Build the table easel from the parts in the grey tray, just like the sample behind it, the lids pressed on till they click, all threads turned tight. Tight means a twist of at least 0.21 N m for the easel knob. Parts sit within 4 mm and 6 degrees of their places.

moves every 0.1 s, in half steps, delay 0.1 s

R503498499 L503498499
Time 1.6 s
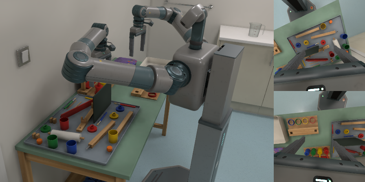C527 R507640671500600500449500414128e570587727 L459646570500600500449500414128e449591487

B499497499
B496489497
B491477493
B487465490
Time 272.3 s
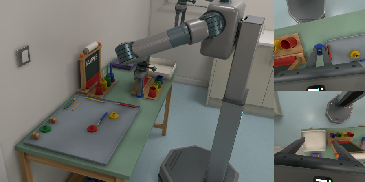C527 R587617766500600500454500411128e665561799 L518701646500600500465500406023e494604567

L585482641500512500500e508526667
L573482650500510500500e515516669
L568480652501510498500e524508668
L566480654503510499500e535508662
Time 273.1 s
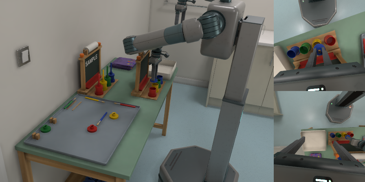C527 R587617766500600500454500411128e665561799 L543695697500600499454499411023e500610622

L563482648502510501500e582494638
L560484641502510501500e584492626
L549498616e578498601
L535512585504506499500
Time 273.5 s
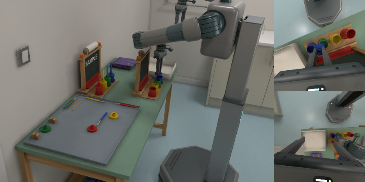C527 R587617766500600500454500411128e664561799 L553693723500600499449499414023e513609646

L519530547
L508538520
L501534503
L500520500
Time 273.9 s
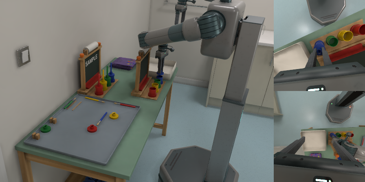C527 R587617766500600500454500411128e664561799 L556698732500600500447500415023e522611655

L501510498
L501504498499500502500
hold
hold
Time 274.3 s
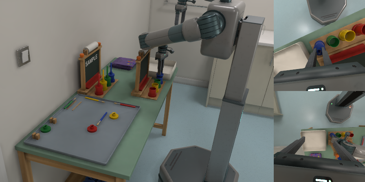C527 R587617766500600500454500411128e664561799 L556700732500600500447500415023e523613655

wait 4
L499498496
hold
hold
hold
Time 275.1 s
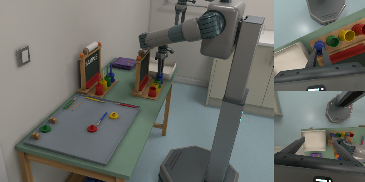C527 R587617766500600500454500411128e664561799 L556700732500600500447500415023e523613655

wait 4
L503500497504500506500
L504502495509500512500
L505504493511500517500
L505502493511500517500
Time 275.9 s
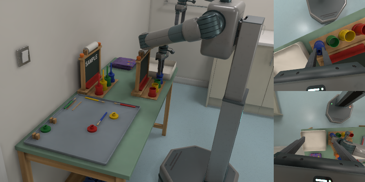C527 R587617766500600500454500411128e664561799 L556700732497600502447500415023e523613655

L504504495508500513500
L503506497
L503508499
L501506498
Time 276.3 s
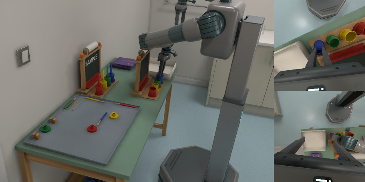C527 R587617766500600500454500411128e664561799 L557701731489599507447500415023e523614655

L496504501
L493500502
L493500502499500497500
L496498501498500495500
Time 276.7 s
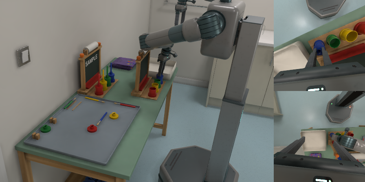C527 R587617766500600500454500411128e664561799 L556703732488599507447500415023e523614655

L498500499495500492500
L499500497493500489500e502496505
L501502498490500486500
L501500498491500484500
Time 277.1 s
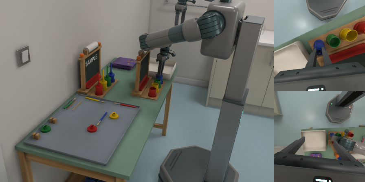C527 R587617766500600500454500411128e664561799 L555703732493600504447500415023e523614655

L503500497
L504502495
L504508495499500497500
L501512496
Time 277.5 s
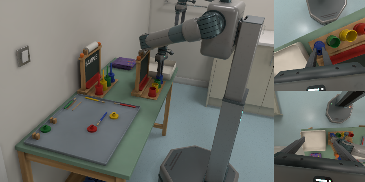C527 R587617766500600500454500411128e664561799 L556704732500600500447500415023e524614655

L501518496
L501526496
L501532496
L501536496
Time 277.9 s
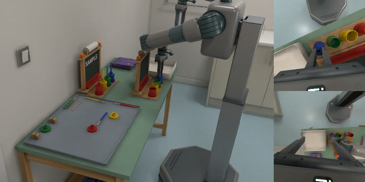C527 R587617766500600501454500411128e664561799 L556705732500600500447500415023e525615656

L501538496
L501536496
L501528496
L501518496
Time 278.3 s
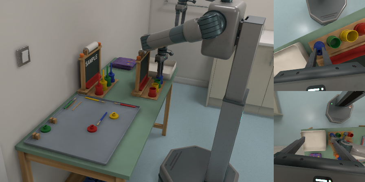C527 R588617765500600501454500411128e664561799 L556705732500600500447500415023e525615656

L501510496
L501502496
L501500496
hold
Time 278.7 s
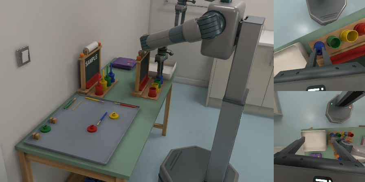C527 R587617766500600500454500411128e664561799 L556705732500600499447500415023e525615656

hold
hold
hold
L501500496500500500517
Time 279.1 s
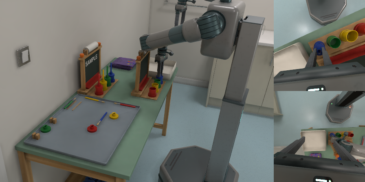C527 R587617766500600500454500411128e664561799 L556705732500600500447500415023e525616656

hold
hold
hold
L501496496
L501482496
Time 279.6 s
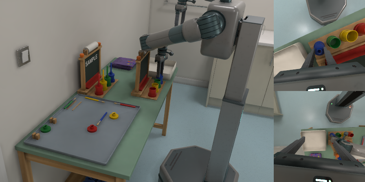C527 R587617766500600500454500411128e664561799 L556705732500600500447500415039e525615655

L500464494e489478502
L497440484500498500500e472462494
L491430465500494500500e459462479
L480442427500486500500e439476446
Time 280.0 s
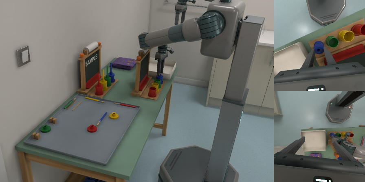C527 R587617766500600500454500411128e664561799 L555698730500600500448500415040e522613655

L471468387500478500500e425494413
L461490354500472500500e416504385
L457500338500470500500
L455504331498468499500
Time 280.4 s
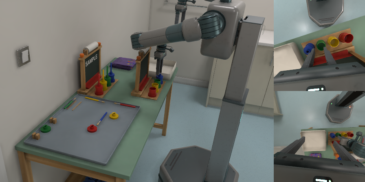C527 R587617766500600500454500411128e664561799 L551693712500600501459500409040e511610642

L454506328498468499500
L451506331498466499500e443506341
L441506334498466499500e451498335
L428504340498466499500e460488330
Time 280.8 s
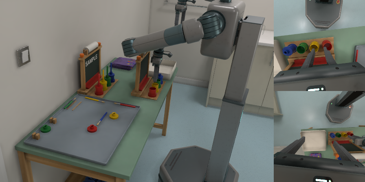C527 R587617766500600500454500411128e665561799 L543694684500600501477501403040e499612616

L416506346498468499500e469482327
L402504354498468499500e480474327
L393506361498468499500e489468330
L386504367498468499500e500464336
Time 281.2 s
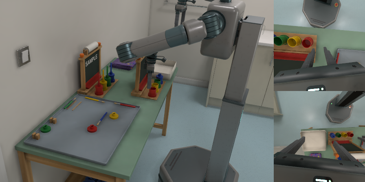C527 R587617766500600500454500411128e665561799 L529695658500600500496500400040e494609586

L386504369500468500500e511460342
L384504368500468500500e519458354
L384504368500466500500e526456363
L384504368499466502500
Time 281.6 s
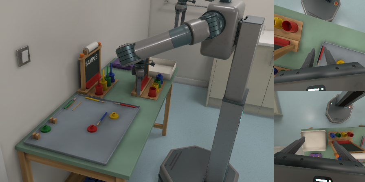C527 R587617766500600500454500411128e665561799 L509695636501600500515500401040e495603559

L383504370499468502500
L383504370499468502500
L383504370500468500500
L386504369500468500500e533468427
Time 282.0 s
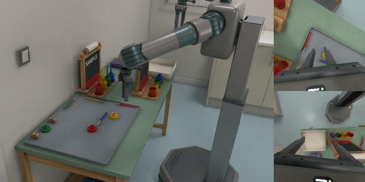C527 R587617766500600500454500411128e665561799 L490696614500600500534500406040e502596538

L386504369500468500500e527468442
L383504370499468502500
L383502370499468502500
L385504371499468502500
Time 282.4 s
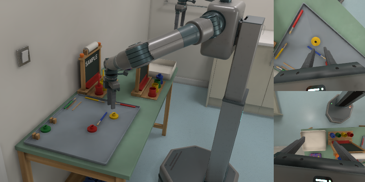C527 R587617766500600500454500411128e665561799 L470697591501600501551500414040e507591526

L390504375499468502500
L405510391499472502500
L425518413497478501500
L454530445
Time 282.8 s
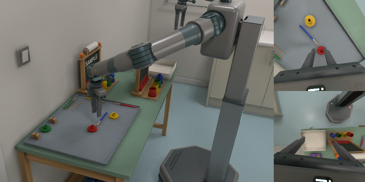C527 R587617766500600501454500411128e665561799 L452699571501600501566500425040e510590522

L475538474499494502500
L493530491499498502500
hold
hold
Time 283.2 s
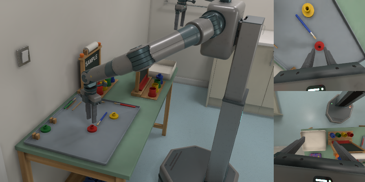C527 R587617766500600501454500411128e665561799 L448704565501600501569500427040e509594525

hold
hold
L502498501
L503498503
hold
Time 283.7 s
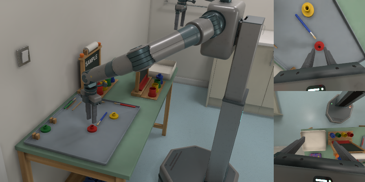C527 R587617766500600501454500411128e665561799 L448705565500600500569500427040e509594525

L505498504
Le494494506
hold
hold
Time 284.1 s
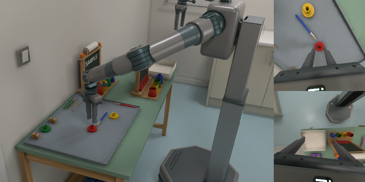C527 R587617766500600501454500411128e665561799 L448705566500600500569500427040e509594525

hold
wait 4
L501510498
L503524499
L503546499
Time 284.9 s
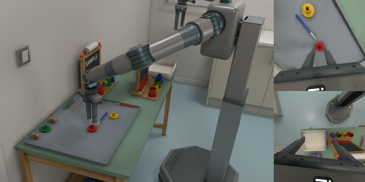C527 R587617766500600501454500411128e665561799 L448705566500600500569500427040e509593525

L503558499
L501558498
L503546499
L502526501
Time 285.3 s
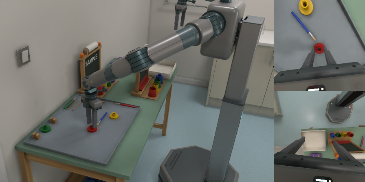C527 R587617766500600501454500411128e665561799 L448714565501600500569500427040e508598529

L503510499
hold
hold
L500498500499498502460
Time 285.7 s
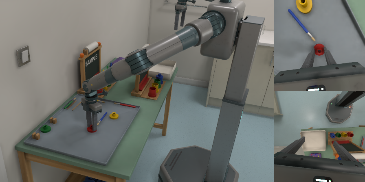C527 R587617766500600501454500411128e665561799 L448717565500600500569500427040e508600530

hold
L502498501500500500500
L503498499
hold
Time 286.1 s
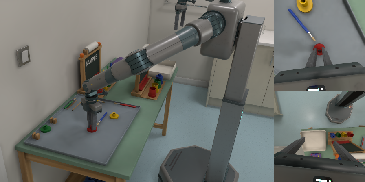C527 R587617766500600501454500411128e665561799 L448717566500600500569500428023e508600530

hold
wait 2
L502482501
L504464501
L509438510500504500500
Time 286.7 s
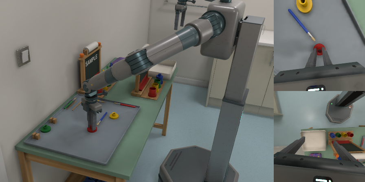C527 R587617766500600501454500411128e665561799 L448717565500600500569500427023e508600530

L520424522500508500500
L544432550500520500500
L566450575500532500500e499474491
L588470602500542500500e491486507
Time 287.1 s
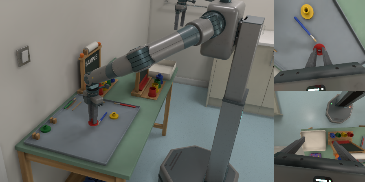C527 R587617766500600501454500411128e665561799 L451706569500600500566500425023e509594525

L598478616500548500500e488496517
L606484624501550498500e481504529
L610484625501552498500e477510539
L610482625501552498500e471510549
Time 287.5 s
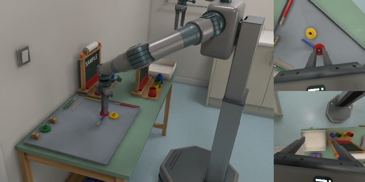C527 R587617766500600501454500411128e665561799 L466702587499600500544500410023e508592526

L610482625501552498500
L609482627501550498500
L609484627501552498500
L608484624500552500500e462522593
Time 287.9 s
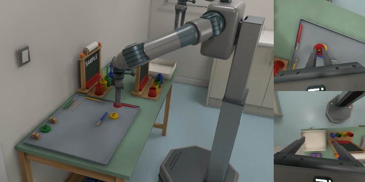C527 R587617766500600501454500411128e665561799 L484699609500600500514500401023e503595535

L608484624500552500500e461522607
L608482624500552500500e463522619
L610482625501552498500e468524629
L608482624501552498500e474524637
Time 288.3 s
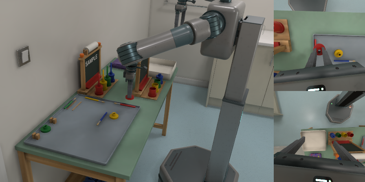C527 R587617766500600501454500411128e665561799 L501697631500600500484500401023e496599552

L608482624501550498500e481524646
L608482624500550500500e487520653
L606482624502550501500e498516659
L604484619502550501500e505512655
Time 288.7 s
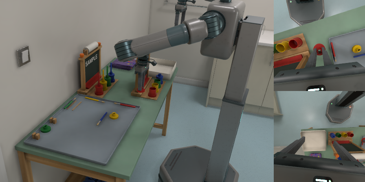C527 R587617766500600501454500411128e665561799 L519694653500600499455500411023e492603576

L596488609503546499500
L579502588501538498500
L558516564501528498500
L534532536
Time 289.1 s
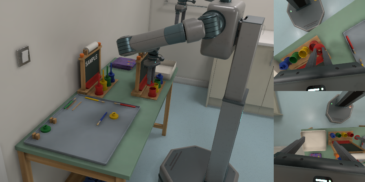C527 R587617766500600500454500411128e665561799 L535692673500600500432500426023e493605601

L516538514502508501500
L506532502
L501520498
L501510498
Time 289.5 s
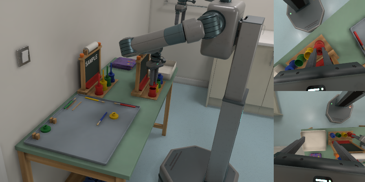C527 R587617766500600500454500411128e665561799 L539698677500600500427500432023e496609608

hold
L501502498
hold
hold
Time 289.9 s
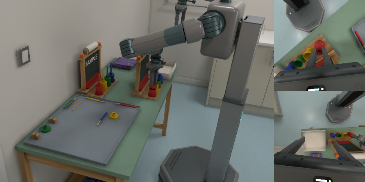C527 R587617766500600500454500411128e665561799 L539700678500600500427500432023e496610608

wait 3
L501498496
L500498494
hold
hold
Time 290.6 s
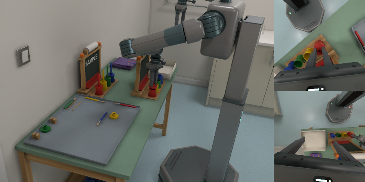C527 R587617766500600500454500411128e665561799 L539700677500600500427500432023e496611607

hold
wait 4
L501502496504500506500
L504504495511500510500
L505506493516500514500
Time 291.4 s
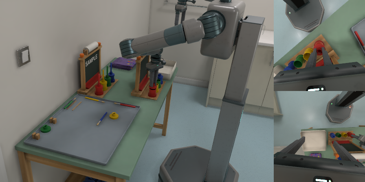C527 R587617766500600500454500411128e665561799 L539700677499600501427500432023e496611607

L505506493516500514500e501510485
L504506495511500510500
L503508497
L503508499
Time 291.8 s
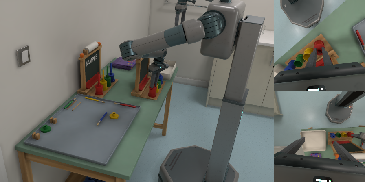C527 R587617766500600500454500411128e665561799 L540701676491599509427500432023e497613605

L500506500
L497504503
L494500504
L495500502501500498500
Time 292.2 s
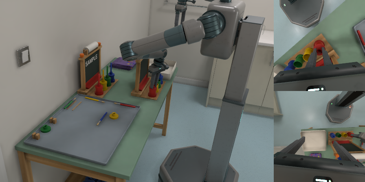C527 R587617766500600500454500411128e665561799 L539703677491599509427500432023e497613605

L497500501497500497500
L498502499492500493500
L500502500489500490500
L501502498487500489500
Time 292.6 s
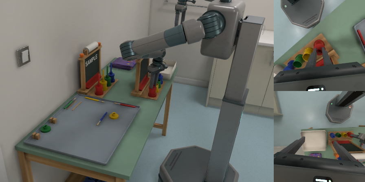C527 R587617766500600500454500411128e665561799 L539703677493600507427500432023e497613605

L501502496488500487500
L502502494491500490500
L502502494
L503506497
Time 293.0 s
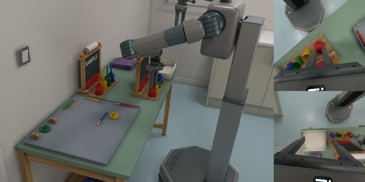C527 R587617766500600500454500411128e665561799 L539704677500600500427500432023e497612607

L503512497
L503518499
L501526496500500500500
L501532496
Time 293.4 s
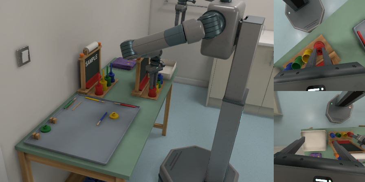C527 R587617766500600500454500411128e665561799 L539705677500600500427500432023e497613608

L501538496
L501540496
L501538496
L501530496e506512502
